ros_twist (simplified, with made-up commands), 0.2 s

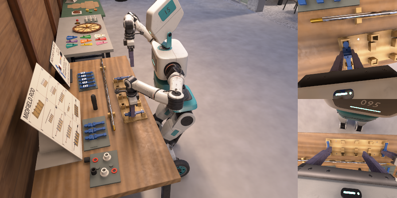R 303 -36 265, 0 0 -100, 0 100 0, 128. L 338 294 51, 2 -12 -99, 12 -99 12, 31. Base. Camera 382 1447 994, -11 -80 -59, -99 15 -2

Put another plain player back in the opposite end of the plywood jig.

right_twist: {linear: {x: 0.000, y: 0.000, z: 0.000}, angular: {x: 0.00, y: 0.00, z: 0.00}}
right_gripper: {position: 0.128}
left_twist: {linear: {x: 0.000, y: -0.003, z: -0.013}, angular: {x: 0.35, y: 0.01, z: 0.01}}
left_gripper: {position: 0.001}
cmd_vel: {linear: {x: 0.000, y: 0.000}, angular: {z: 0.00}}
